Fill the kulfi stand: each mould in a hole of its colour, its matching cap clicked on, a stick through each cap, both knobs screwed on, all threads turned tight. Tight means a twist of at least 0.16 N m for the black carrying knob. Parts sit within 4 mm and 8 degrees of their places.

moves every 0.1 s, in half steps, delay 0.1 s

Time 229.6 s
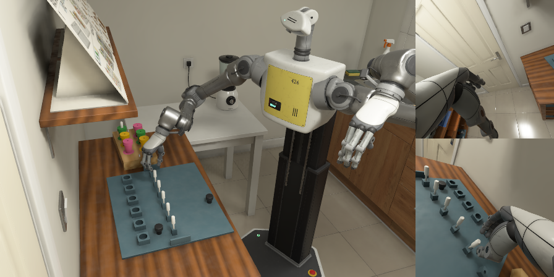C530 R444731586500600500427500431030t515528634i525574636m507574636r489544572e485690689 L596620442500600500573500568104t509510633i525388635m507387635r489387631e683621480

R503526503
R502534502t500502500i500498500m500498500
R502532500t501506500i500494500m500494500
R502522502t501509500i500491500m500491500
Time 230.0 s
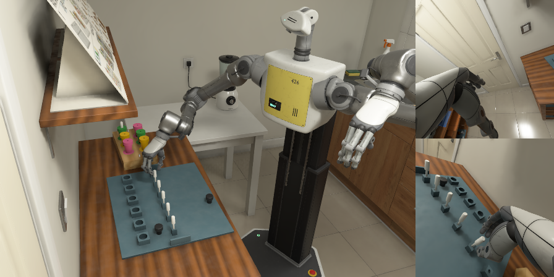C530 R445737587500600500427500431028t515529634i525573636m507573636r489544572e487693689 L596620442500600500573500568104t509510633i525388635m507387635r489387631e683621480

Rt502510500i500492500
Rt501504500i500494500m500494500
Rt501504500i500495500m500495500
Rt501507498i499495498m500495498r500500499
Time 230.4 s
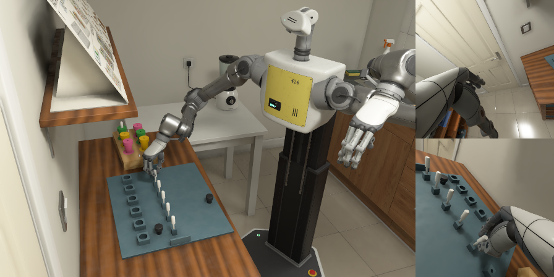C530 R445739587500600500427500431010t516537634i526564636m507564636r489544572e488694689 L596620442500600500573500568104t509510633i525388635m507387635r489387631e683621480

Rt502517494i498491497m499492496r500500497
Rt501515495
Rt501512496m500495498r500500497
Rt500511497m500497499r500500497
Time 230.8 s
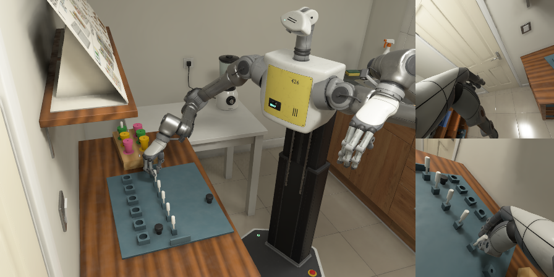C530 R445739587500600500427500431005t517540634i525563636m506560634r489544569e488694689 L596620442500600500573500568104t509510633i525388635m507387635r489387631e683621480

R500488502t500510497i499492497m500498499r500500497
R500474502t500509497m500498499r500500497
R502456502t500508498i499494498m500499500r500501497
R500442508t500507498r500501497
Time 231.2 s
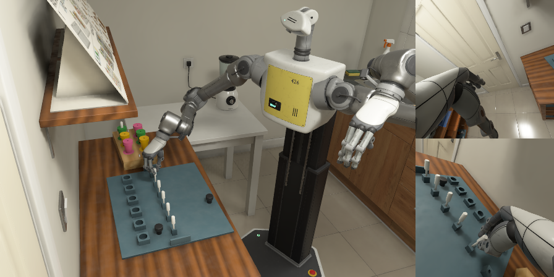C530 R445734587500600500427500431005t517540634i526562636m507560634r489544565e487692689 L596620442500600500573500568104t509510633i525388635m507387635r489387631e683621480

R492440529500504500500t500506498r500501497e481460522
R482442553500508500500t500506498i499495499
R473448576500512500500t499506498m500499499r500501498
R468454589500514500500t499506498i499495498r500501499
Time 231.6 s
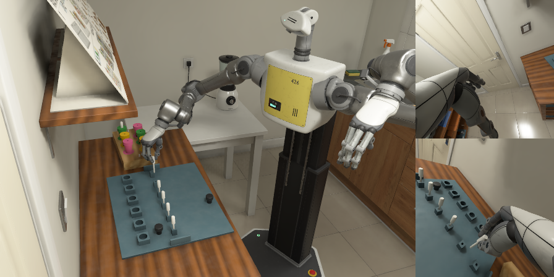C530 R442722594500600500425499434006t517540634i526563636m506560635r489545562e485685695 L596620442500600500573500568104t509510633i525388635m507387635r489387631e683621480

R467460595500514498500t499506498i499494498
R466464597500514498500t499506498i499495498
R466468597502514500500t499508498i499494498m500499500
R468472597502514500500t500509497
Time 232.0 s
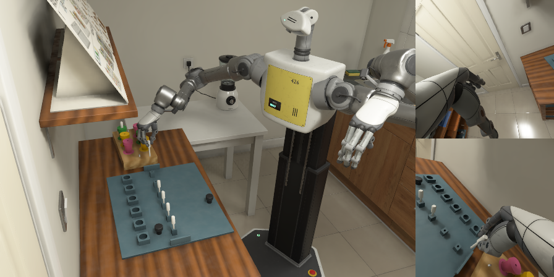C530 R435714615500600499418500443006t517539634i526562636m506560634r489546561e488672710 L596620442500600500573500568104t509510633i525388635m507387635r489387631e683621480

R466474597500514500500t500510497i498493498m500498500r500501500
R466476599500514500500t499509497
R466478601502514500500t499508497r500501499
R466478599502514500500t499507498i499494498
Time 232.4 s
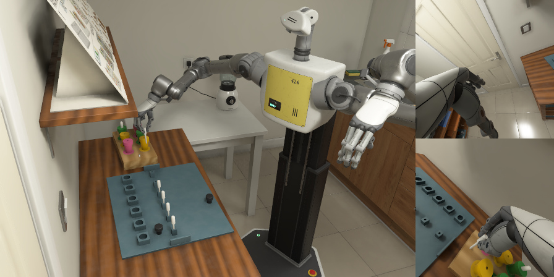C530 R427709636500600499413500451005t517540634i526562636m506560635r489547561e496662722 L596620442500600500573500568104t509510633i525388635m507387635r489387631e683621480

R466482599502516500500t499506498m500499499
R466484599502516500500t499506499r500499501
R466486601502516500500t499506498
R468490601502516500500t499506498r500499502
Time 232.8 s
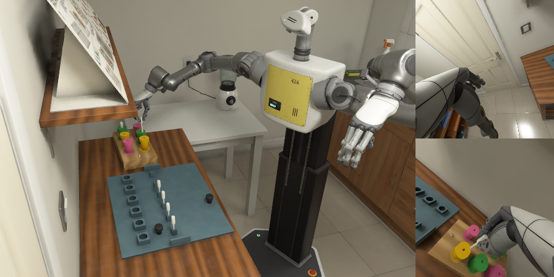C530 R419705657500600499408500461006t517539634i526562636m506560635r489546561e504656730 L596620442500600500573500568104t509510633i525388635m507387635r489387631e683621480

R468494601502514500500t499506498m501500500
R466498599502514500500t499506498
R470508590502514500500t499507498
R475518576502512502500t499507498m500499500
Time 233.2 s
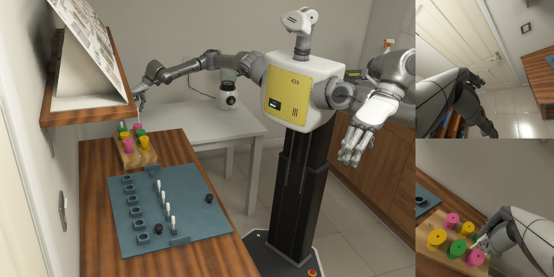C530 R412704678501600500404500472006t517539634i526562636m507561635r489546562e510654734 L596620442500600500573500568104t509510633i525388635m507387635r489387631e683621480

R485522550502508502500t499507498r500500499
R494520525t499507498i498494498
R498512508t499507498
Rt499506498
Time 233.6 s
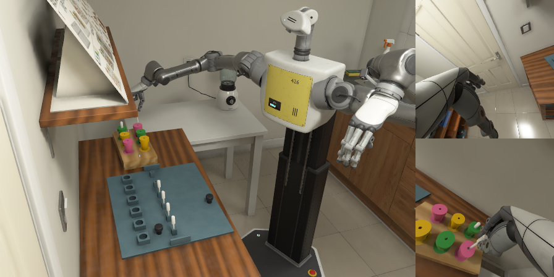C530 R409709688500600500403500476006t517539634i526562636m507561635r489546561e512656734 L595620443500600500573500568104t509510633i525388635m507387635r489387631e683621480

Rt499506498
Rt499506498i499495498r500500501
R504498501t499506498
Rt499507498i499494498
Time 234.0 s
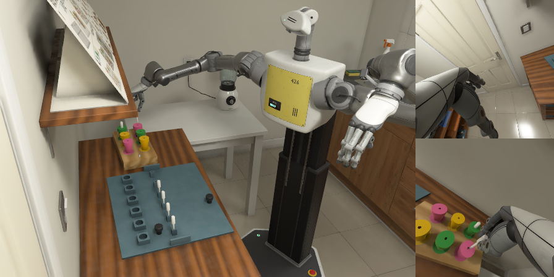C530 R409709688500600500403500476006t517539634i526562636m507560635r489546562e512656734 L596620442500600500573500568104t509510633i525388635m507387635r489387631e683621480

R504498499t499508498
Rt499509498i499493498r500500499
Rt499508498r500501499
R504498501t499507498i498494498
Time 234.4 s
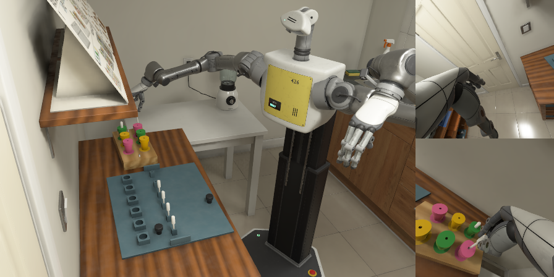C530 R409709687500600500403500476005t517540634i526562636m507561635r489546562e512656734 L596620442500600500573500568104t509510633i525388635m507387635r489387631e683621480

Rt499505498
Rt498504499i498495499r500499501
Rt498503499i499496499m499500500r500498503
R504502501499500504500t499503499m500501500r500498504
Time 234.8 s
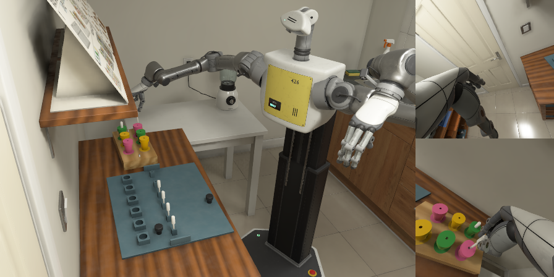C530 R409709687500600500403500476006t517539634i526562636m507560635r489546562e513657734 L596620442500600500573500568104t509510633i525388635m507387635r489387631e683621480

R504506501501500506500t499503499i500497498
R506508501501500506500t499503499r500500503
R504506499499500506500t499504499m500499500r500500502
R504506501t499507498i499496499m500498499r500500501
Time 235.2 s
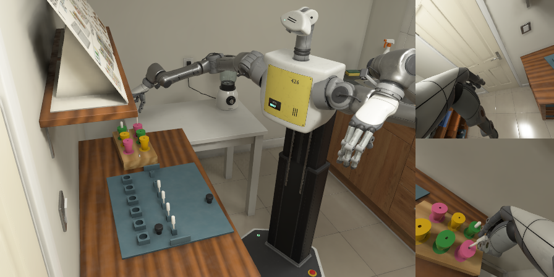C530 R409711687496600500403496476007t517538634i526562635m507561635r489545566e514659734 L596620442500600500573500568104t509510633i525388635m507387635r489387631e683621480

R502506500t500511497i498494499m499496499r500501497
R502508500t500510496i498494498
R502512500t500509497i498493498
R502518500t499507498i499494498m500498499r500501497
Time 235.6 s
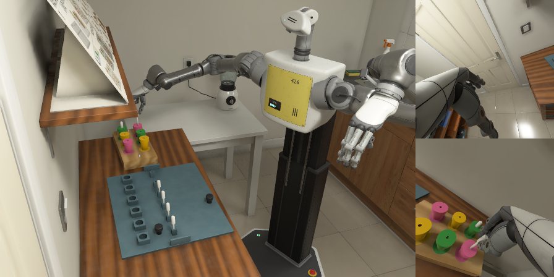C530 R409713687495600500403495476005t517539634i526562636m506560635r489546564e515661734 L596620442500600500573500568104t509510633i525388635m507387635r489387631e683621480

R502516500t499507498
Rt499508498
Rt499507498m500499499
Rt499507498i499495498
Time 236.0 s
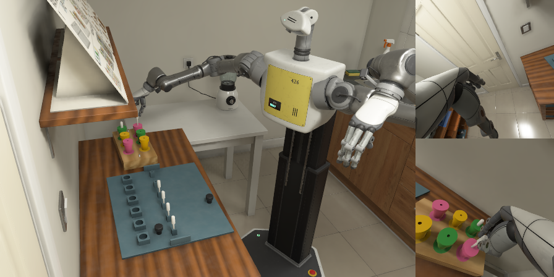C530 R409715687495600500403495476005t517539634i526562636m506560635r489546561e515663733 L596620442500600500573500568104t509510633i525388635m507387635r489387631e683621480

Rt499506498r500499501
R502504500t499506498m500499500
R502514500t499507498
R502526500t499508497i499494498
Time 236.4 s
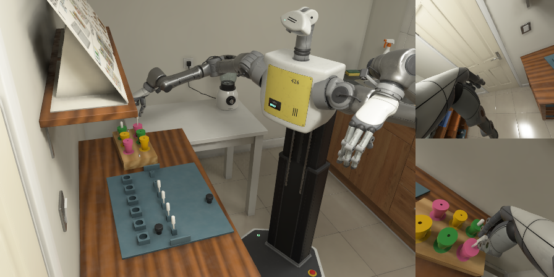C530 R409716687495600500403495476006t517539634i526562636m506561635r489545562e515663733 L596620442500600500573500568104t509510633i525388635m507387635r489387631e683621480

R502540500t499509497m500498499r500501499e499518494
R502540500t499504499i499497499m500499500
R502532500t500499500i499500500m500500499r500499500
R504518501i500501500m500501500r500499501
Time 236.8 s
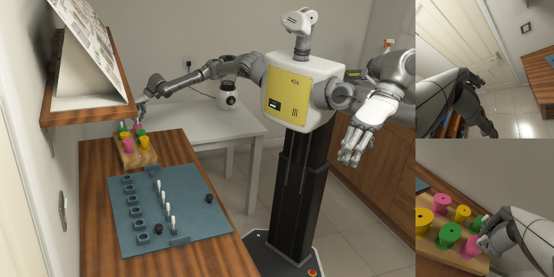C530 R409725687495600500403495476006t517539634i526562636m506561635r489546561e516668732 L595620442500600500573500568104t509510633i525388635m507387635r489387631e683621480

R503506503t500499500i500501500
Rt500499500i500501500m500502501
Rt500498500i500501500m500502500
Rt499495500i500505500m500506500
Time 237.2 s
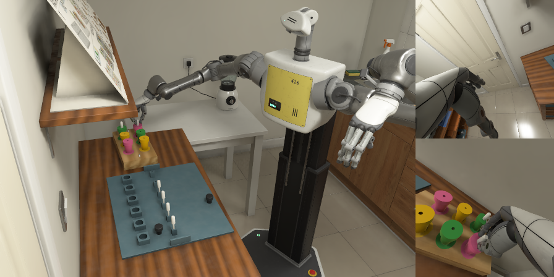C530 R409726687495600500403495476009t516537634i526564636m506562635r489545562e516668732 L596620442500600500573500568104t509510633i525388635m507387635r489387631e683621480

Rt499492500i500509500m500509500r500499504
R502492500t499492500i499509499m500510500r500499506
R502480500i499506500r500499506
R503466497r500499505
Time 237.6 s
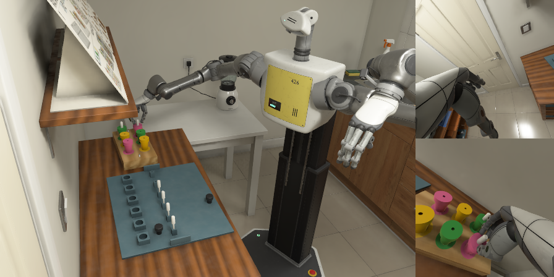C530 R409725687495600500403495476027t515529634i526572635m506572635r489544567e516668732 L596620442500600500573500568104t509510633i525388635m507387635r489387631e683621480

R506454491
R512452472502496500500r500500502
R523460442502490498500
R531472417500486498500
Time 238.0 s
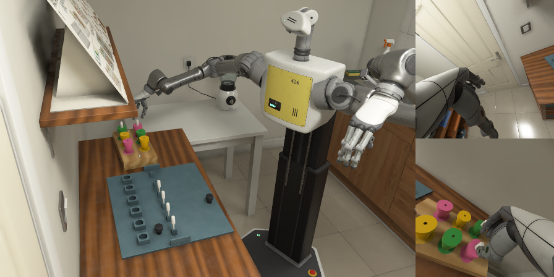C530 R412716681495600501404495473030t515528634i525574636m506574635r489544571e514663733 L596620443500600500573500568104t509510633i525388635m507387635r489387631e683621480

R535480405500486498500
R536488399500484498500
R539492398498484498500
R538496400498484498500
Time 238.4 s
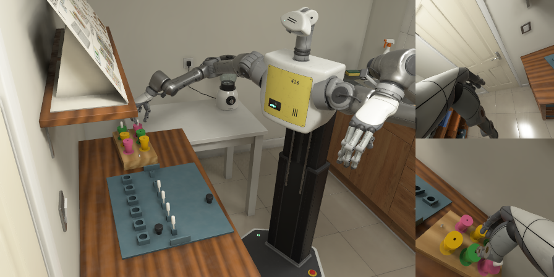C530 R418713662496600501407497463030t515528634i525574636m506574635r489544571e511664731 L596620442500600500573500568104t509510633i525388635m507387635r489387631e683621480

R538498400498484498500
R537500397498484498500
R537502397498484498500
R539504398500484500500
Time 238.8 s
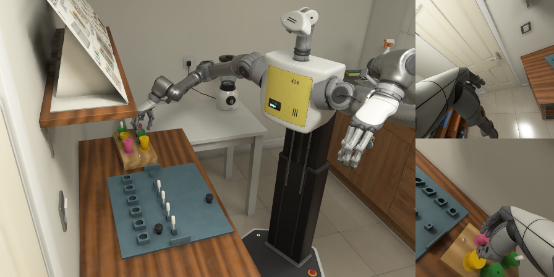C530 R427713636497600501413498452030t515528634i525574636m506574635r489544571e500668722 L596620442500600500573500568104t509510633i525388635m507387635r489387631e683621480

R538506400500484500500
R538508400498482498500
R536508399498484498500
R536510399498484498500
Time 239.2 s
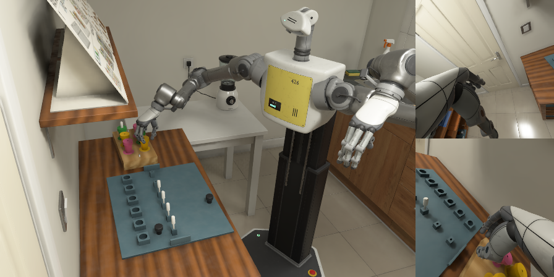C530 R434715617498600501418499442030t515528634i525574636m506574635r489544571e493673714 L596620442500600500573500568104t509510633i525388635m507387635r489387631e683621480

R538512400498484498500
R538516400498484498500
R538516402498484500500
R538520402498484500500
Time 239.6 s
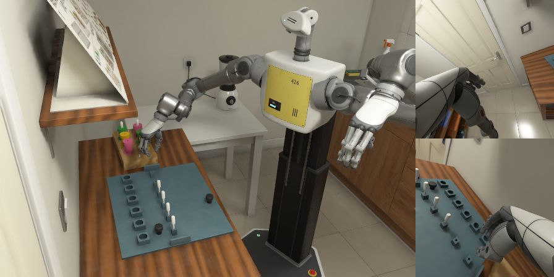C530 R442719595499600501425500433030t515528634i525574636m506574635r489544571e485682698 L596620442500600500573500568104t509510633i525388635m507387635r489387631e683621480

R536524403498484498500
R534528409498484498500
R530534421498486500500
R523534442498490500500
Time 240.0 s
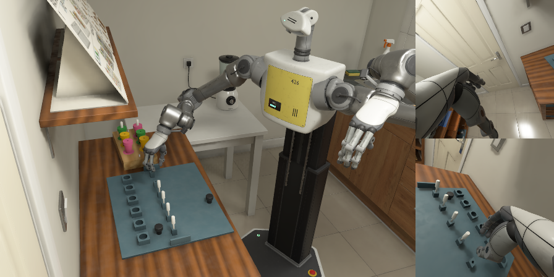C530 R449725574500600501434501425030t515528634i525574636m506574635r489544571e481691680 L596620442500600500573500568104t509510633i525388635m507387635r489387631e683621480

R513528468
R506520489
hold
hold
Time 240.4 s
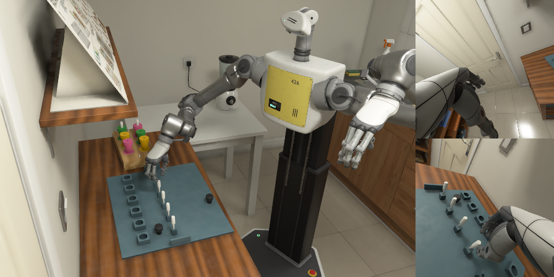C530 R451730567500600501436501423030t515528634i525574636m506574635r489544571e482696672 L596620442500600500573500568104t509510633i525388635m507387635r489387631e683621480

hold
hold
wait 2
R499500506
R497500505
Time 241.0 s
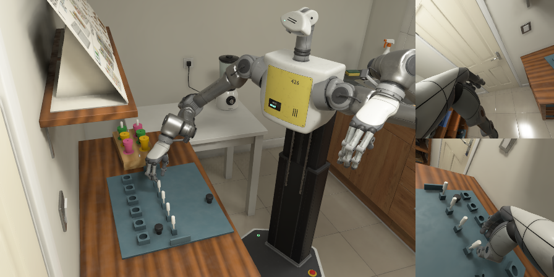C530 R451730567500600500436500423030t515528634i525574636m506574635r489544571e482696673 L596620442500600500573500568104t509510633i525388635m507387635r489387631e683621480

hold
hold
hold
R502506502e498496500
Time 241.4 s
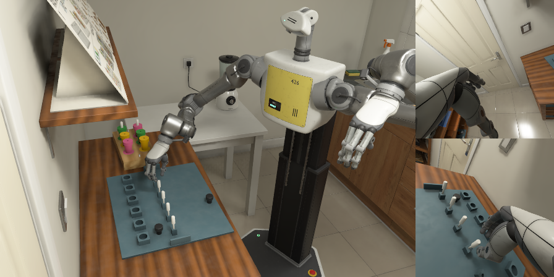C530 R451730567500600500436500423030t515528634i525574636m506574635r489544571e482696673 L596620442500600500573500568104t509510633i525388635m507387635r489387631e683621480

R502514502
R502526502
R502536502t500501500i500497499m500499500
R502530502t501505500i500494499m500495500
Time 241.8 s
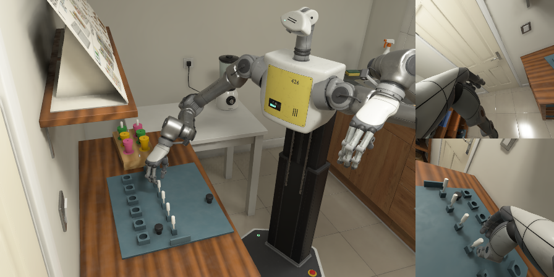C530 R451735567500600500436501423030t515528634i525574636m506574635r489544571e483696673 L596620442500600500573500568104t509510633i525388635m507387635r489387631e683621480

R502518502t501508500i500491500m500492500
R502510502t502510500i500490500m500490500
Rt500503499i500499499m500498499
R500498502t501516495i499493497m500492497r500500498
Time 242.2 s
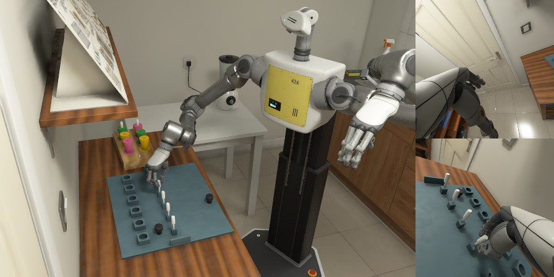C530 R451739567500600500436500423011t516537634i525564635m506565635r489544571e485698673 L596620442500600500573500568104t509510633i525388635m507387635r489387631e683621480

Rt500500501i500498500m500498500r500500501
Rt499497501i500499501r500500501
Rt500507497i499498499m500497498r500500499
Rt502524489i498492495m500490494r500500497
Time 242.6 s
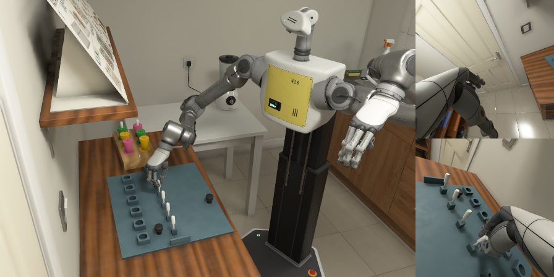C530 R451739567500600500436500423009t516537634i525563635m506563635r489544571e484698673 L596620442500600500573500568104t509510633i525388635m507387635r489387631e683621480

R501498504t503532485i498487494m499487493r500500497
R501486504t503530485i498485494m499486493r500500497
R502472502t503530485i498484493m499485492r500500497
R500456502t503530485i496480492m500485493r500500497
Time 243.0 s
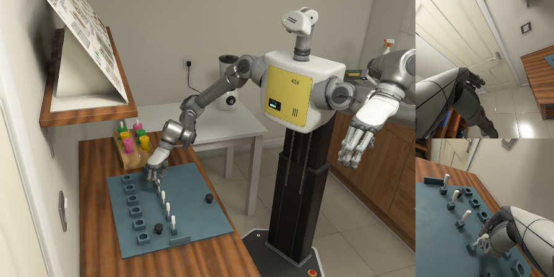C530 R451737568500600500436500423002t518544632i526564634m506560633r489544567e484698674 L596620442500600500573500568104t509510633i525388635m507387635r489387631e683621480

R496444507t502529486r500500497
R485438530500504500500t502527487i495481493m499487494r500501497
R472442553500510500500t501523489i497485494m499489494r500501497
R459448573500516500500t500516494i498488496m499493497r500501497
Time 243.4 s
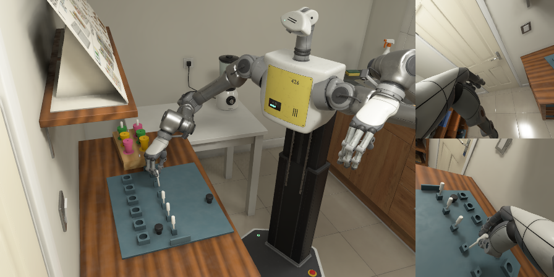C530 R449725571500600500434500425001t518544632i525564635m506559633r489544563e481693675 L596620442500600500573500568104t509510633i525388635m507387635r489387631e683621480

R453454582500518500500t500515494i499489496m500494497
R450460589500518498500t500516494i497486495r500501498
R449466591500518498500t500518493i497485494m500492496
R447468591502520500500t500514495i497487495m500494497r500502499
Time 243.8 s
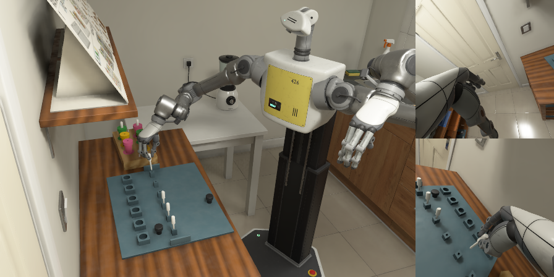C530 R439716589500600499425500434002t517543633i526563635m506559634r489545561e480685688 L596620442500600500573500568104t509510633i525388635m507387635r489387631e683621480

R448470589502520500500t500516494m500493497
R447474591500520500500t500516494m500494497
R449476593500520500500t500515495i497488496m500494498
R449478593502518500500t500515495
